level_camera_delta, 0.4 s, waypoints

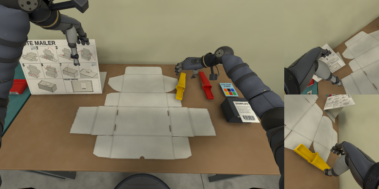R 243 516 542, 2 96 28, -96 -7 29, 68, tips 15 5 125, 21 88 126, 4 88 125, -12 89 122, -27 89 109. L -210 262 395, 0 100 0, 0 0 -100, 96, tips 15 12 123, 21 -106 124, 4 -106 125, -13 -107 122, -28 -104 102. Base. Head 0 52. Camera 1419, 0 79 62, 100 0 0

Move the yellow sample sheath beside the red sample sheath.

R501582498500499500501t500500500i500500500m500500500l500502500 L501500500 E501499
